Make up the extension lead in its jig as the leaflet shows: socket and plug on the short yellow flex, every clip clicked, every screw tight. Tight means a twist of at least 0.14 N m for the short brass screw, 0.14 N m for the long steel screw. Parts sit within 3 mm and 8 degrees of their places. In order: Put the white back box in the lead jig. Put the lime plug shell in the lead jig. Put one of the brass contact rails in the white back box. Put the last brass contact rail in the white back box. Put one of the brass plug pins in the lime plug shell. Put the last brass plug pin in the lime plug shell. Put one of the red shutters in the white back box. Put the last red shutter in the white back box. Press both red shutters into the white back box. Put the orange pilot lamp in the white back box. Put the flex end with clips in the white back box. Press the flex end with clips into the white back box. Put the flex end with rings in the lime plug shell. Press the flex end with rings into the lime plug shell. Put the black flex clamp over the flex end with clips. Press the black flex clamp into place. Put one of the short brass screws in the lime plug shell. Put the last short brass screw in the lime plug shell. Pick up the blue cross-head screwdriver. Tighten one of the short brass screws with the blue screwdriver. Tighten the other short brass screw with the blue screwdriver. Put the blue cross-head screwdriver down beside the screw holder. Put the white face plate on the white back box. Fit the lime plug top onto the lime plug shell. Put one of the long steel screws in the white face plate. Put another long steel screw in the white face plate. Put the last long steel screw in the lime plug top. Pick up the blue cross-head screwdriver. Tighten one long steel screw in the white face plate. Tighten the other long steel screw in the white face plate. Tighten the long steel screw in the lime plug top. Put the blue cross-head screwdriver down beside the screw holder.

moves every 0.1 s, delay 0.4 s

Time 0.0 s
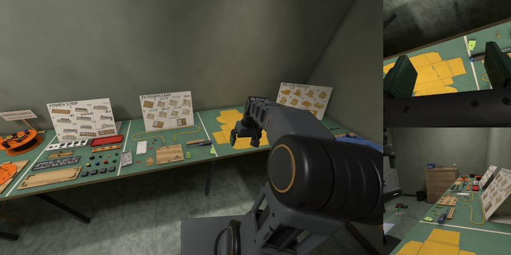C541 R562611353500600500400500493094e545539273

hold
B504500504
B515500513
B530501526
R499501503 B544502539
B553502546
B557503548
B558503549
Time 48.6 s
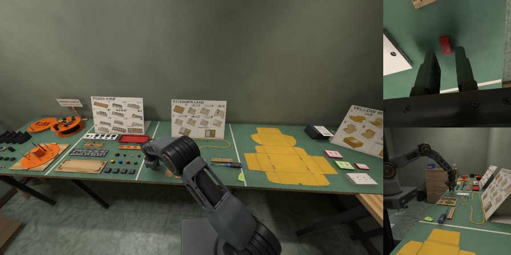C541 R446681361500600500481500402024e494581312

R500500500500500500483
hold
hold
hold
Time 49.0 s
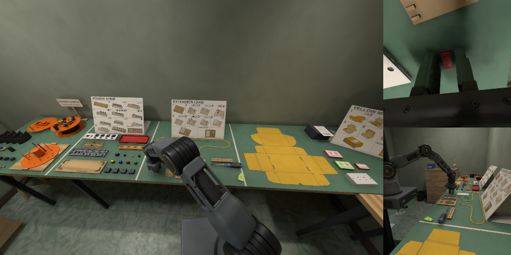C541 R447685360500600500481500402024e493583313

hold
hold
hold
hold
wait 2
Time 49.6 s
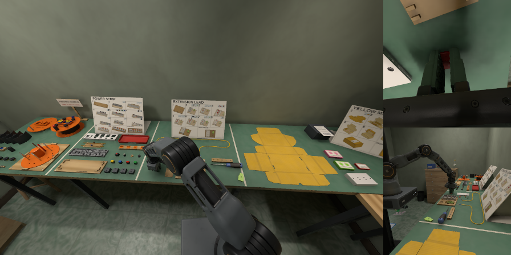C541 R447685360500600500481500402011e493583313

R500488500
R504476500
R520472498500498500500
R538478497500496500500
R551487497499495500500
R558496497499495500500
R560501496500494499500
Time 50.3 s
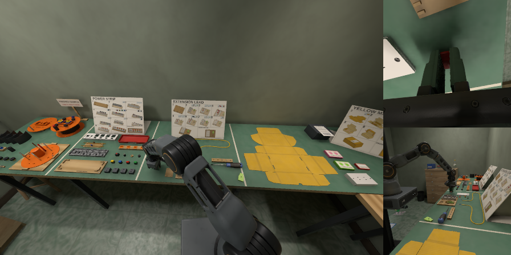C541 R448679360500600500482500402011e495579312

R558502496500494499500
R549501497500495499500
R537501498500497500500
R519501498
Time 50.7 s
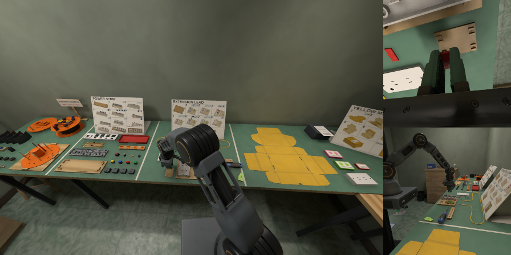C541 R474674359499600500490500400011e509564310

hold
R500500500500499499500
hold
R500500500500500500500
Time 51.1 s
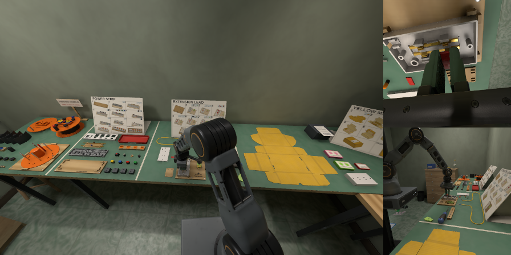C541 R490675358499600500495500400011e516560310

R500501500
R500505501
R499509501
R499509500
R499507500
